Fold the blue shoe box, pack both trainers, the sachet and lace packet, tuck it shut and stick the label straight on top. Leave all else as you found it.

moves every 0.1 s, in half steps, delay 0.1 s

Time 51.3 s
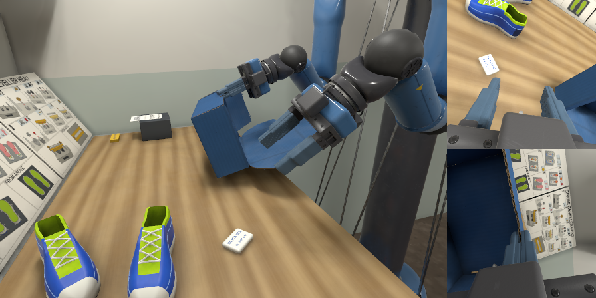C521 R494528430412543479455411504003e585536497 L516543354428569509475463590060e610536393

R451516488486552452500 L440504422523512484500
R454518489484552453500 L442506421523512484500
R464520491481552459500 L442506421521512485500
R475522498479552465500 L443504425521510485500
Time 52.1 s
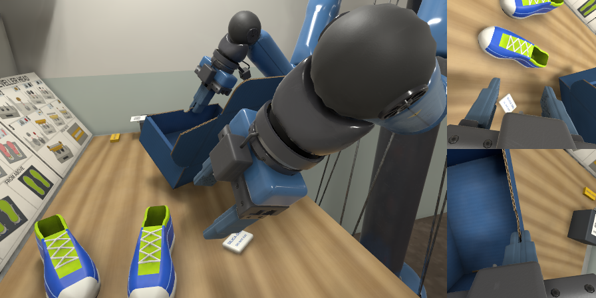C521 R480537427447584514442453567003e559523471 L491545322448574543480440578060e574508353

R494528505473552481500 L491502486
R497532503471558480500
R503530497470560486500
R511528491472562492500
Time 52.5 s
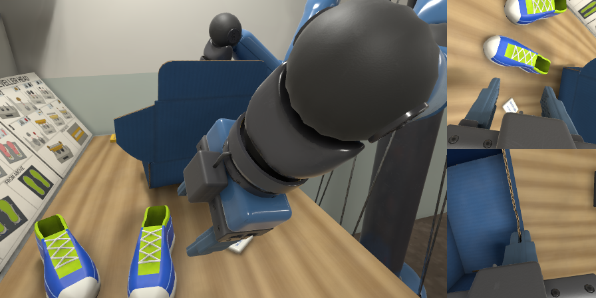C521 R479544428466593514472475593003e553520470 L489545319451574546480439576060e573505351

R520524483473564499500
R525524480474566503500
R526526478474566503500
R522522474477566504500
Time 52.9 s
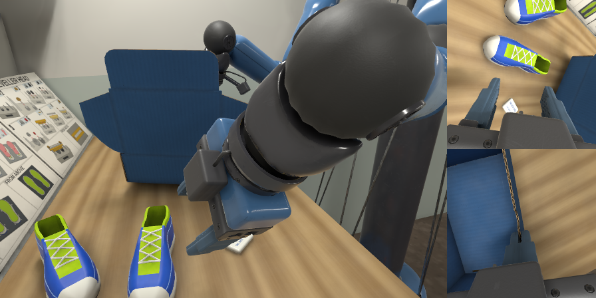C521 R483550424473596511521495598003e554520470 L489545319451574546479439576060e573505351

R520518468480566504500
R514512457487568503500 L498508510
R508504447494570502500 L494520524
R504500442498568501500 L491528533
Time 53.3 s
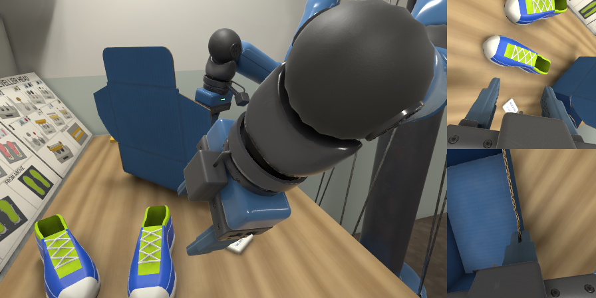C521 R487554416477596513567506574003e553516463 L489547321451574546479439576060e573506353

R503504441500564500500 L491530536
R500512450500556497500 L490528535
R496520464502542493500 L492524530
R495522475501532492500 L495520528
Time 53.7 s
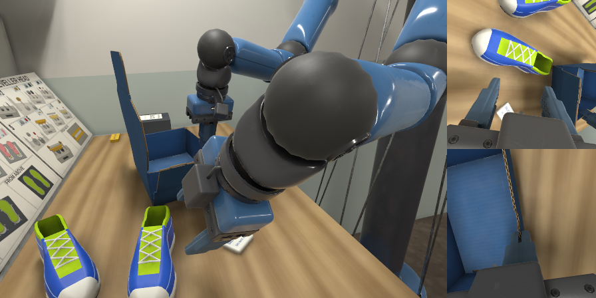C521 R487556404488596524593503536003e545500450 L487553328451574546479439576060e573510358

R498514488501518494500 L497512518
hold
hold
hold
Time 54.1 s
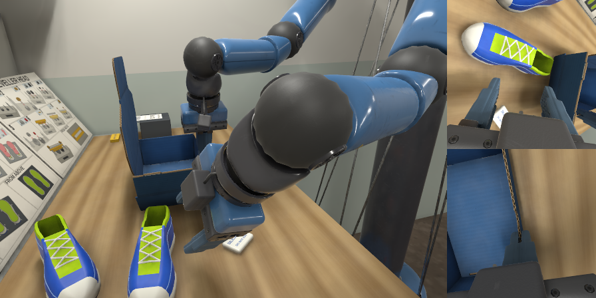C521 R487559402493597525597500525003e542495448 L486555331451574546479439576060e574511359

hold
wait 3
R503500503501500502515
hold
hold
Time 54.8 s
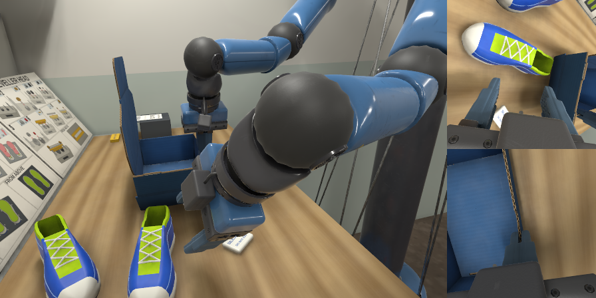C521 R487559402493597525597501526003e543496448 L486555331451574546479439576060e574511359

R501498502502500499500
hold
hold
R499478496
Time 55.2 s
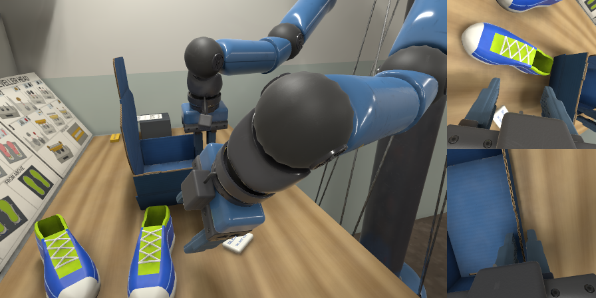C521 R487559402493597525597500525018e543495448 L486555331451574546479439576060e574511359

R501440486
R490430498495500504500
R467454530490500506500
R449480558485498507500
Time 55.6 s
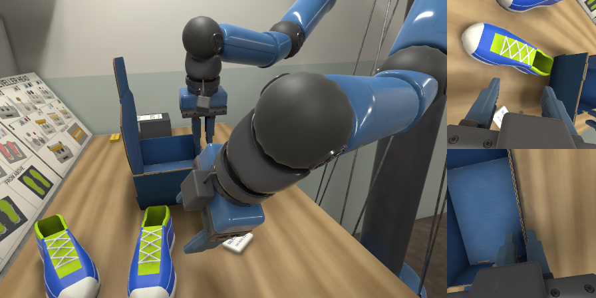C521 R485547401491597523597503526018e542497450 L486555331451574546479439576060e574511359

R441496570481498508500
R438504572482498510500
R440506571482498510500
R441504567482498510500
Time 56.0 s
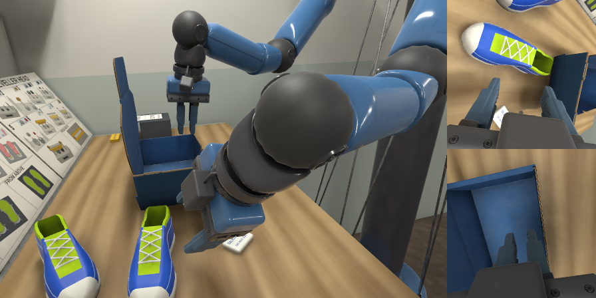C521 R472546416485598509596513526018e540507464 L486555331451574546479439576060e574511359

R441504567482498510500
R449510558485498510500 L497508513
R462522545488498507500 L490520537
R476532528493498504500 L483522558
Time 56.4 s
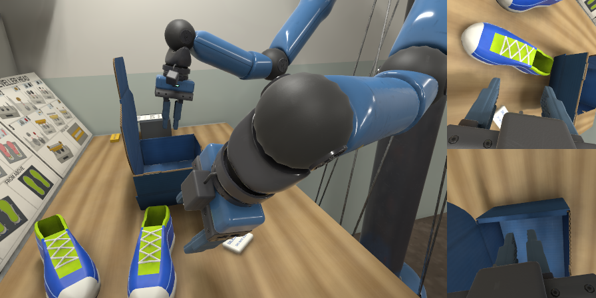C521 R460549430478597496594523525018e539512474 L486557333450574546479439576060e574513361

R492538512 L483512564497498500500
R500530503 L483494561493498498500
R502516499 L485472557490500498500
L484460555486500496500
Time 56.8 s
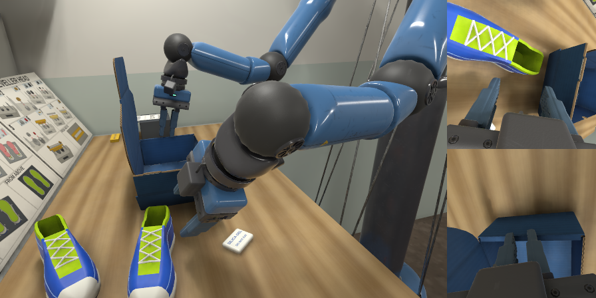C521 R458554432477597493594524525017e539513476 L482557347451576542478442579060e575518370

R500514500 L482460557481500493500
L480466561478500492500
L480472564476500494500
L480482566482502494500
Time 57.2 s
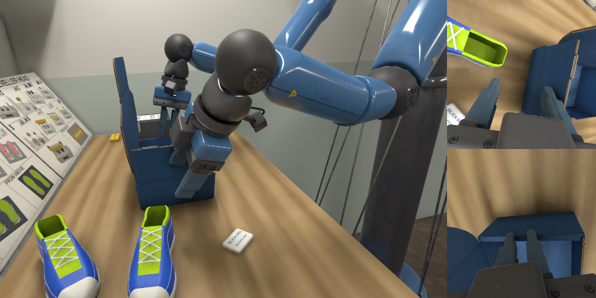C521 R458554432476597493594524525017e539513475 L478549360454584530476456586060e573521379

L477492569490502498500
L478504568487500497500
L480516561476500494500
R502512499500500500500 L483532551472500492500
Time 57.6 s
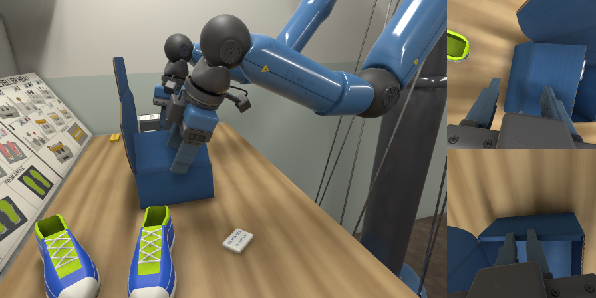C521 R458554433476597494594524525017e539513475 L474548375457588519475468591059e571522388

R502510499 L487546534478500492500
L493556516478500492500
L499556498465500490500
L503554485467500491500
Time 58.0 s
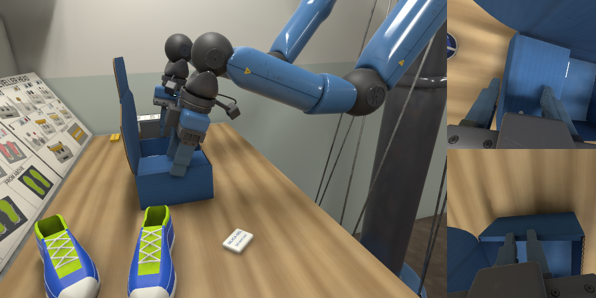C521 R458554432476597493594525525017e539514476 L472558381463593500473489596060e571522394

L505552478
L506550479
L504548483499500498500
L501536492
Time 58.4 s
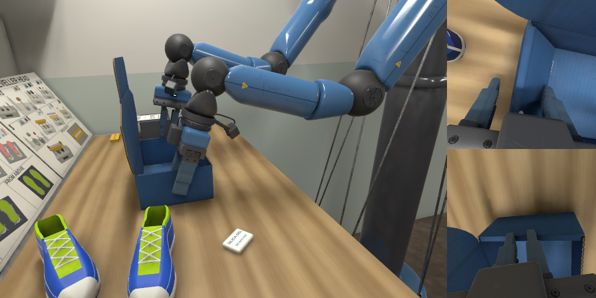C521 R458554432476597493594525525017e539514476 L474568377465593490473500596060e572523395

hold
L499504498
L499502498
hold
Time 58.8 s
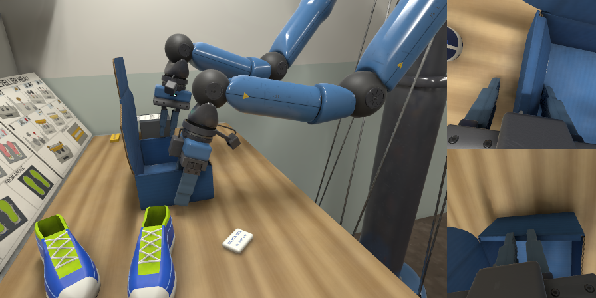C521 R458554432476597493594525525017e539514476 L474571377465593490473500596060e572523395

R502492499 L499504498500500500460
R502464499 L497506497499502498460
R502454499 L499506496499502498460
R502474499
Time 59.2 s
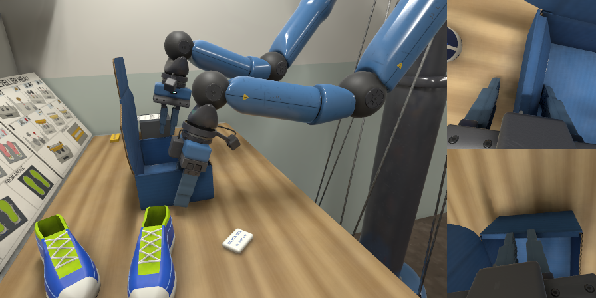C521 R458549432476597494594524525018e539513475 L473572376466593490474501597060e572523395

L503500500500500500460
R500498500 L501498502500500500460
L500500500494500499490
L500502497486500496490
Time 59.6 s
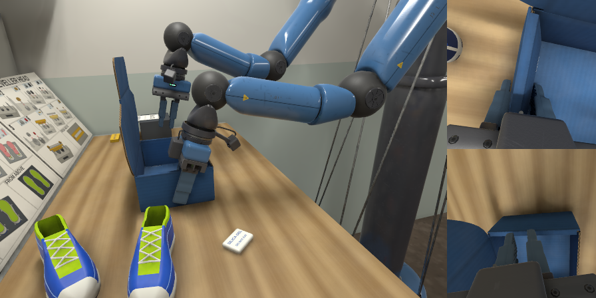C521 R458547432476597494594525525018e538512475 L474571376465593491474500597028e572523395

L500502497478500492490
L502504496472498492490
L502506496475498492500
L501508494479498494490
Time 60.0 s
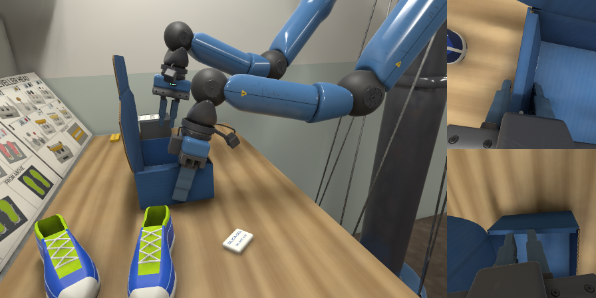C521 R459547432476597494594525525018e538512475 L474570376467593483474509596032e572523396

L501510494485498494490
L502512496485498494490
L500510497485498494490
L502508499488498495490
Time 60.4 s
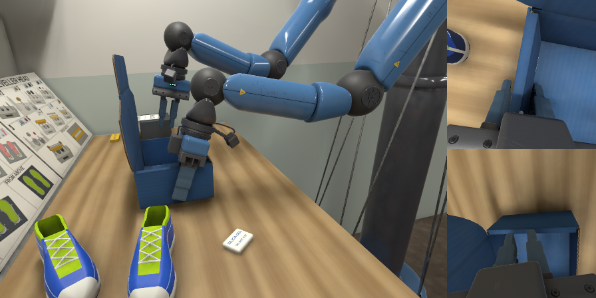C521 R458548432476597494594524525018e538513475 L474570376467593481474511596031e571523396

L502508499488498495490
L502508499488500495490
L500508500489500496490
L500508500489498496490
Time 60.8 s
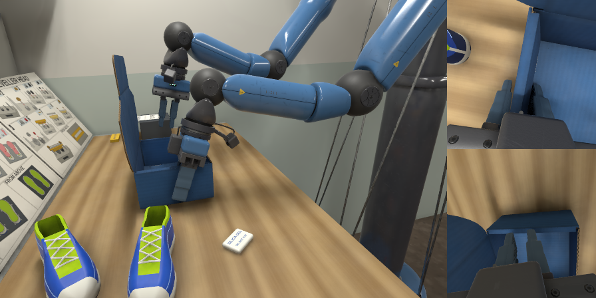C521 R458548432476597494594524525018e538513475 L474570375468593480474512596028e571523396

hold
L502508499489498496490
L503506500489500496490
L501504502491500495490
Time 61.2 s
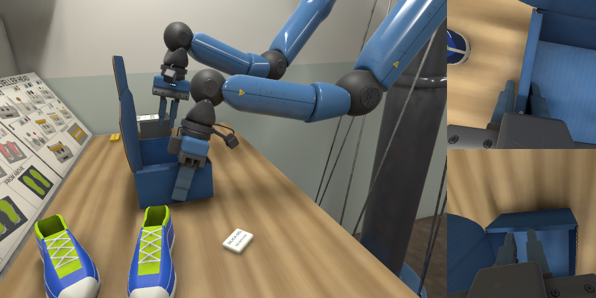C521 R458548432476597494594524525018e538513475 L474571375468592479474513596020e572523397

L500502500492500496490
R497500500 L500504500492500496491
L502504499492500496491
L502504499493500498491
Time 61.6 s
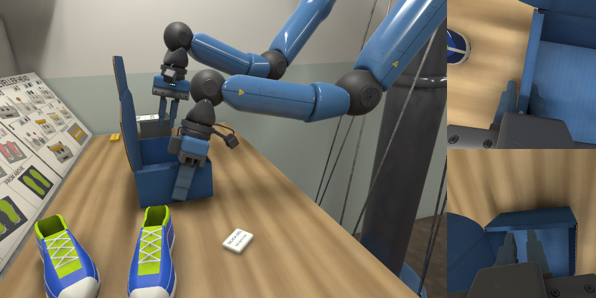C521 R458547432476597494594525525018e538512475 L474571376468592479474513596018e571523397

hold
hold
L502504499
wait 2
L500514500499500498510
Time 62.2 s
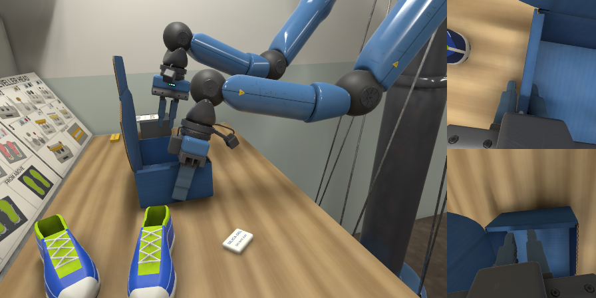C521 R458548432476597494594524525018e538512475 L474571376468592479474512596017e571523397

L500522503508500501504
L500526503513500503500
L501526502511500501500
L502528499506500501500
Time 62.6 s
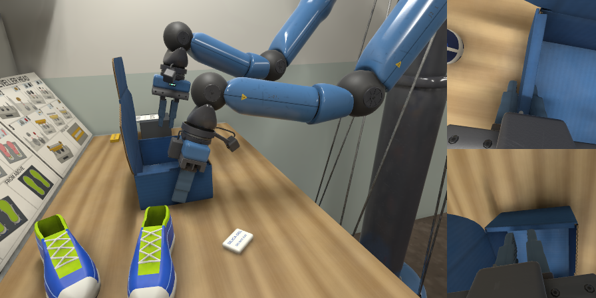C521 R458547432476597494594525525018e538512475 L473573376465593490474501597022e572523395

hold
hold
hold
hold
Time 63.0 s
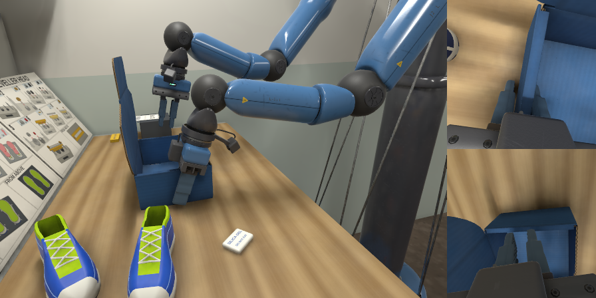C521 R458547432476597494594525525018e538512475 L473573377466594490474501597021e572523395

hold
R518484524504484505500 L500520497498500501479
R539468550508464509500
R552474566512454514500
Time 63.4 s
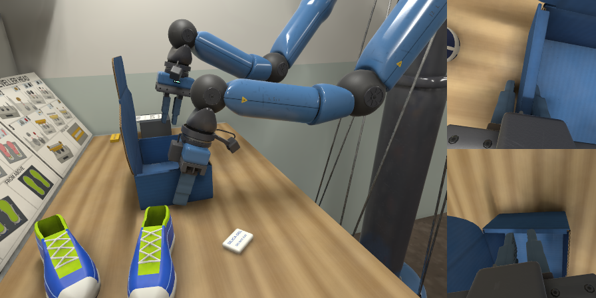C521 R463544438473596493588527538018e543517478 L474573376467594490474501597021e572523395

R557486575513448515500 L500518500
R560494578514446514500 L499508498500498503500
R560494578514444514500 L495500497
R561492577514444514500 L476498486500500503500
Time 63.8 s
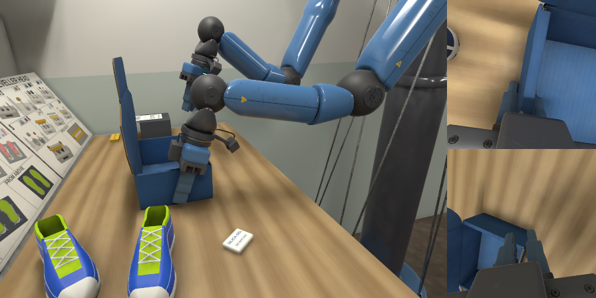C521 R476541455465593489562531572018e558529490 L473573376467594490473501596014e571523395

R564490577513444515500 L453498474
R565490578514444517500 L443498469
R564492580516446516500 L447498471500502503500
R564492577514446514500 L467498483
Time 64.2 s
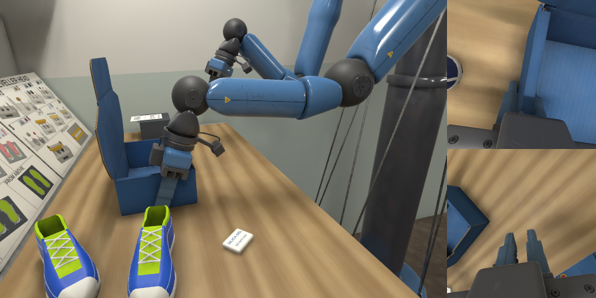C521 R491539472460590483523528593018e574535501 L462573371466594491475500597014e561514391

R566490576513444515500
R567490577513444515500
R563490572513450515500
R540494545508468509500
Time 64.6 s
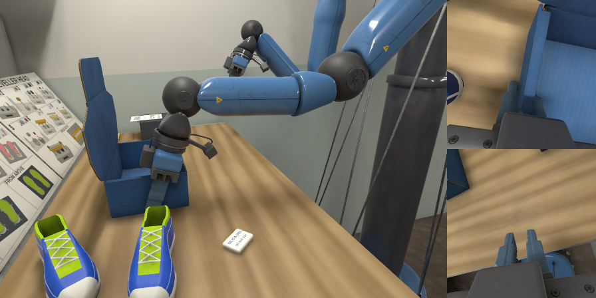C521 R505536488458587474480519596018e590537506 L461573370465593490474500597014e560513391

R513500515504488502500
hold
hold
hold
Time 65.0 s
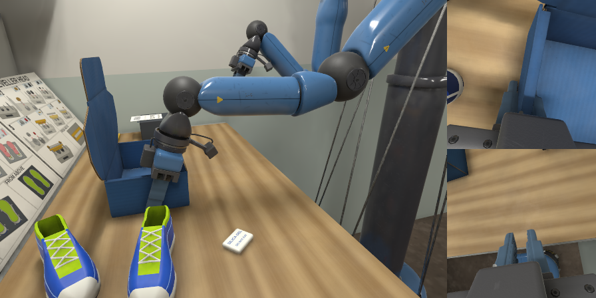C521 R506536490459587473475517595018e592537506 L461573370466593491475500597014e560513391

hold
R503498500
R503498500
hold
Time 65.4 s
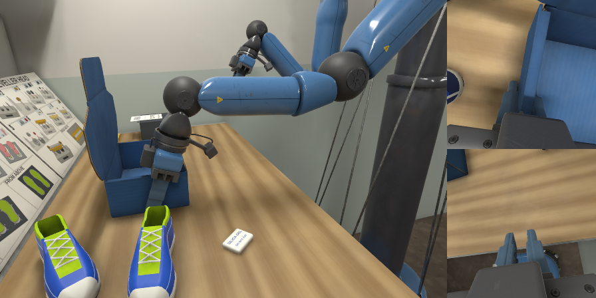C521 R507536490458587473475517595018e591537506 L461573370465593490474500597014e560513391

hold
R501500502 L500500500500500500517
hold
L500498500
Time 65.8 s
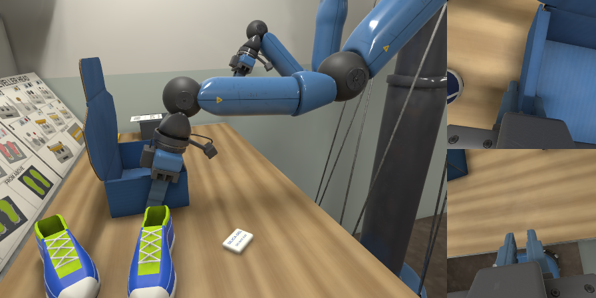C521 R507536490459587473475517595018e592537506 L461573370466593491474500597014e560513390

hold
hold
hold
L501494502
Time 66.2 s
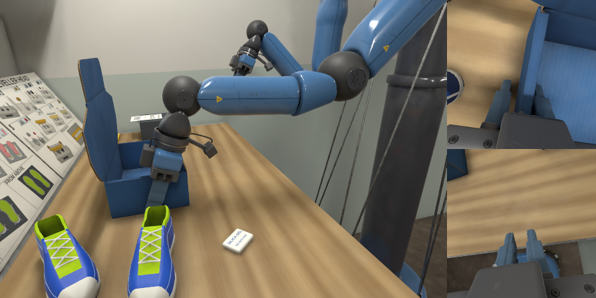C521 R507536490459587473475517595018e592537506 L461573370465593491474500597031e560513391

L504460502
L507422502
L508404504
L511404501499498498500
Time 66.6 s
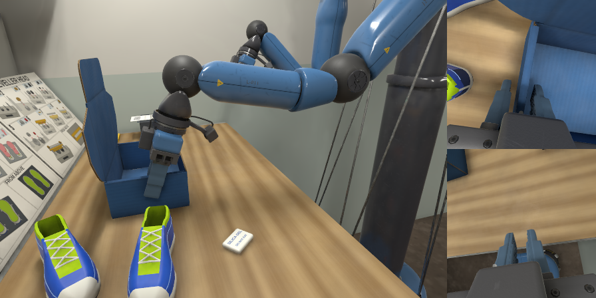C521 R507536490459587473475517595018e592537506 L462559370465593490474500597031e561514391

L525414490502490496500
L545434476505482493500
L566466461506472492500
L581492453508464491500
